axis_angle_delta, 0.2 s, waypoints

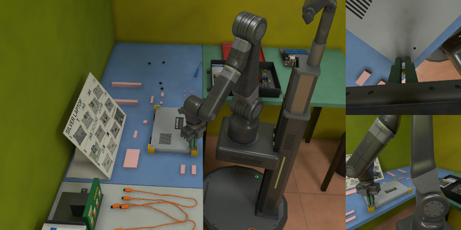R 268 225 42, 0 0 -100, -57 -82 0, 6. Base. Camera 95 1314 1151, 18 -74 -65, -97 -24 0

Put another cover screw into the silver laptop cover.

position: 0.0 0.0 0.0; rotation: -0.78 0.62 -0.04 0.2; gripper: 0.2
base: 0.0 0.0 0.0
